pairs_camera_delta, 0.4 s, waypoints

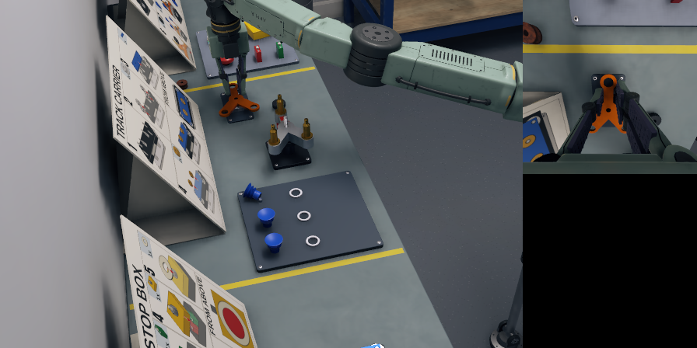R -63 -204 1603, 8 75 66, 98 -19 9, 20. Camera 923, -8 -75 -66

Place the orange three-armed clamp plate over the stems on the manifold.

position x=+15 y=-38 z=-81 rotation rx=+0.1 ry=+0.0 rz=+0.0 grip=-20
